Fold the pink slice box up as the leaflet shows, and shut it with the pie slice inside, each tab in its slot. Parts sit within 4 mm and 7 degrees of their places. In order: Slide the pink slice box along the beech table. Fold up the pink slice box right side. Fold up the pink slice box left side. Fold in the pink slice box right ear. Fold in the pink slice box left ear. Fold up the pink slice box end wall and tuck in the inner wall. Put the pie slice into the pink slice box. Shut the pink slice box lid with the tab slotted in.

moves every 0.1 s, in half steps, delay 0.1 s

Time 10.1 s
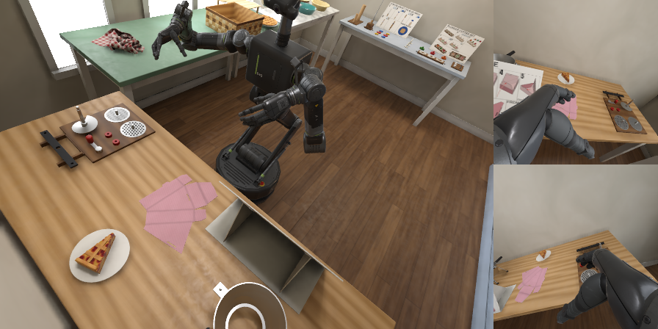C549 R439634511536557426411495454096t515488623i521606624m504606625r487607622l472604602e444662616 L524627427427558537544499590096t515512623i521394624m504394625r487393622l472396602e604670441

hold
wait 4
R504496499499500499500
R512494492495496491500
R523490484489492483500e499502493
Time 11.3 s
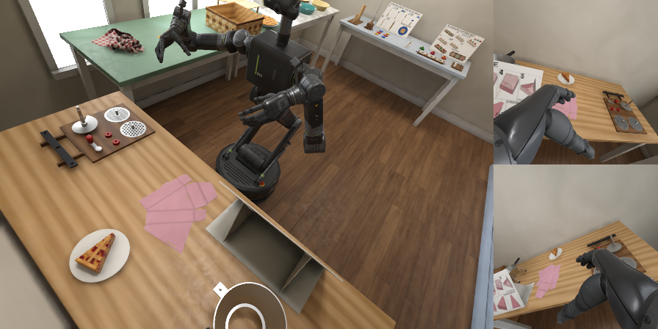C549 R444632506547545424414504449096t515488623i521606624m504606625r487607622l472604602e443663614 L524627427427558537544499590096t515512623i521394624m504394625r487393622l472396602e604670441

R561450456472476427500e495510469
R561440456471474414500e494510464
R552432456473472402500e494510459
R539424457476472390500e494510456
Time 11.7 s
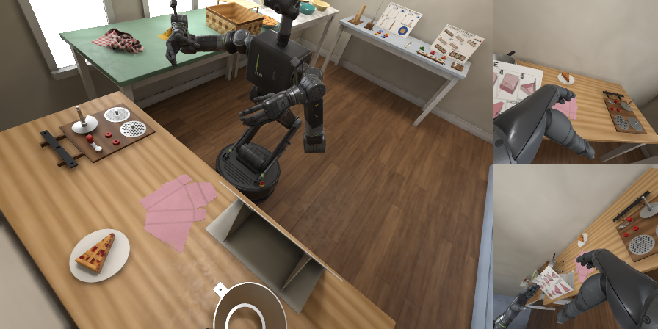C549 R458621497572498430435533432096t515488623i521606624m504606625r487607622l472604602e442665607 L524627427427558537544499590096t515512623i521394624m504394625r487393622l472396602e604670442

R521422458481470381500e496508449
R500424453487470372500e496506443
R477436444494470365500e497504439
R459454431500468360500e498502433
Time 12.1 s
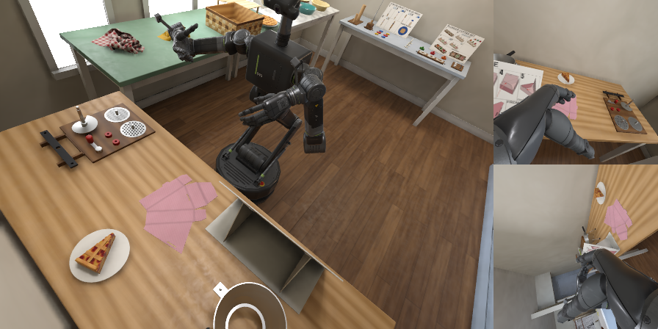C549 R462603488556435448488555417096t515488623i521606624m504606625r487607622l472604602e441667597 L524627427427558537544499590096t515512623i521394624m504394625r487393622l472396602e604669441

R446478416504468356500e499498429
R436504403511472355500
R436532392517476358500
R442558384521478356500
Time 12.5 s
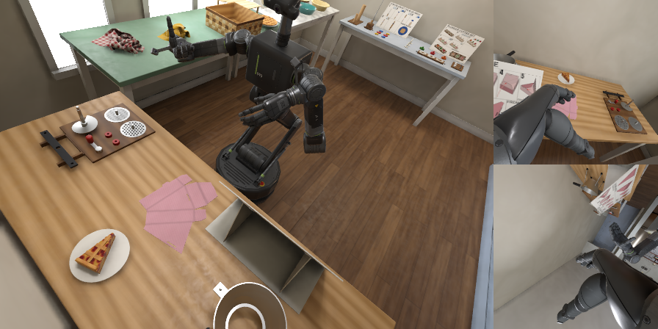C549 R449597472487414451554535423096t515488623i521606624m504606625r487607622l472604602e441666583 L524627427427558537544499590096t515512623i521394624m504394625r487393622l472396602e605670442

R457580381524484362500
R469598383526490365500
R486608395529496373500e516466421
R503612410532502379500e518458426
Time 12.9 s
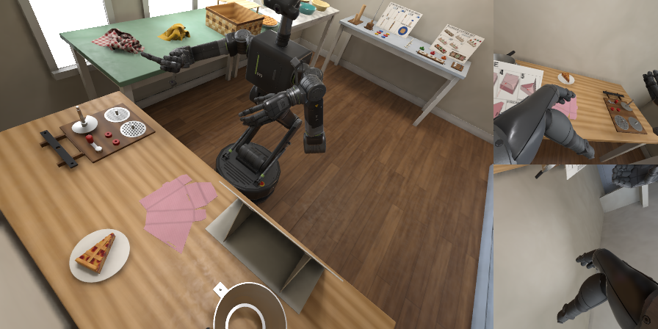C549 R437614448431466436571481432096t515488623i521606624m504606625r487607622l472604602e443663567 L524627427427558537544499590096t515512623i521394624m504394625r487393622l472396602e605669442

R516608427533510386500e520456428
R530604441533516395500e526460429
R541596456532520403500e527460433
R549584470532522415500e530460439
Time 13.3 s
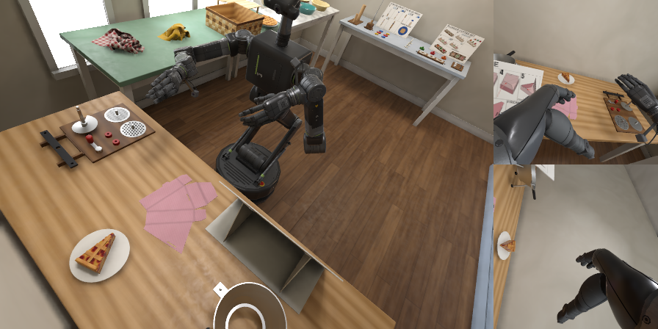C549 R439639432429538441539451422096t515488623i521606624m504606625r487607622l472604602e448656552 L524627427427558537544499590096t515512623i521394624m504394625r487393622l472396602e605670442

R554572485532522426500e530462447
R557560493530524436500e530464453
R554550501527524444500e528468457
R551540507525522454500e526472464
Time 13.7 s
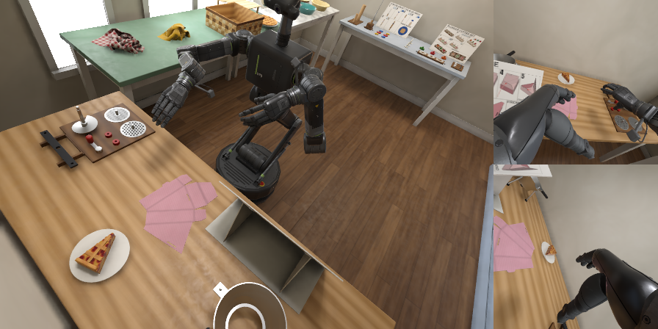C549 R451657428454581464500459409096t515488623i521606624m504606625r487607622l472604602e453648541 L524627427427558537544499590096t515512623i521394624m504394625r487393622l472396602e605669442

R545528510522520462500e523474470
R539522512519516471500e520480475
R531514509515512478500e516484482
R521506508510508485500e513486485
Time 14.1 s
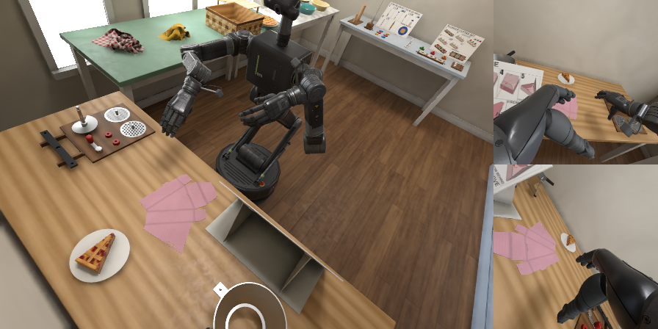C549 R461664430474595483478477405096t515488623i521606624m504606625r487607622l472604602e458643535 L524627427427558537544499590096t515512623i521394624m504394625r487393622l472396602e605670441

R511502506506504492500
hold
R501498504
hold
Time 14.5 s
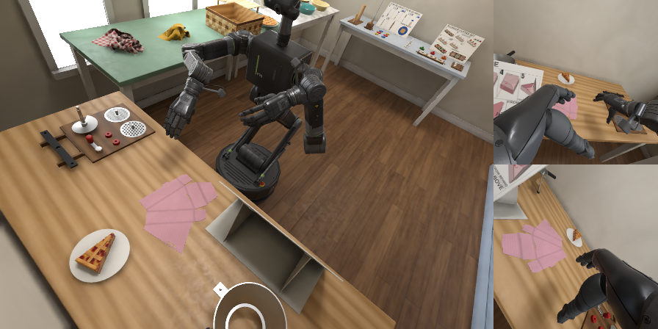C549 R464666431481597489473484405096t515488623i521606624m504606625r487607622l472604602e459642534 L524627427427558537544499590096t515512623i521394624m504394625r487393622l472396602e605669441

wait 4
R498496504
hold
R500496506
hold
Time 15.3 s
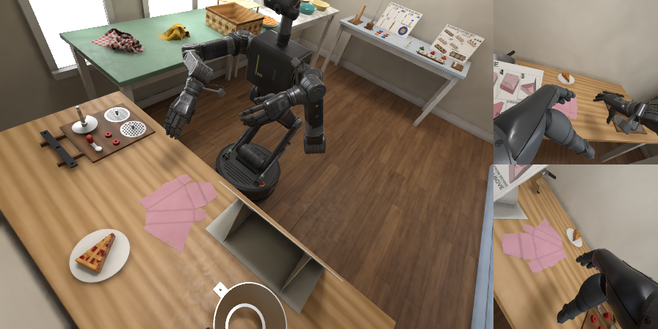C549 R464666431480597489473484405096t515488623i521606624m504606625r487607622l472604602e459642534 L524627427427558537544499590096t515512623i521394624m504394625r487393622l472396602e605669441

hold
hold
R499504501e503516494 L500504503
R499518501e503544489 L499518501e504518496
R499538501501502499500e503574483 L497536500501500499500e507532490
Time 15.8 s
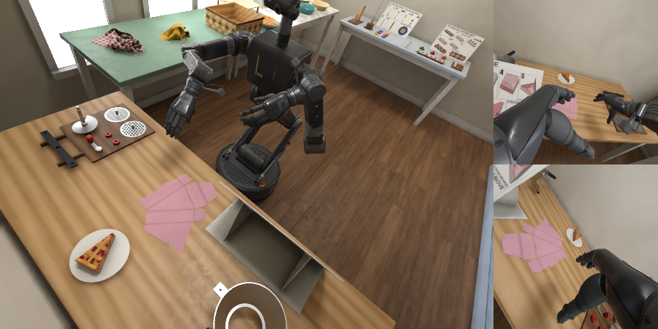C549 R464666431480597488473483405096t515488623i521606624m504606625r487607622l472604602e459643534 L524627427427558537544499590096t515512623i521394624m504394625r487393622l472396602e605670441

R499554501e502592482 L496550498e509546489
R499564501501500499500e500598483 L497560500e510556490
R499556501e498588486 L497554503e507554490
R500546503e496574484 L500546503e505548487
